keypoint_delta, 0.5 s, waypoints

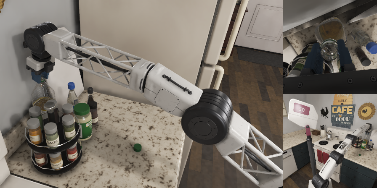R -364 537 828, -23 97 12, 44 0 90, 30. Camera 816, 5 58 82, 100 -9 0

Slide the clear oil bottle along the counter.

R516488496512500528485500473
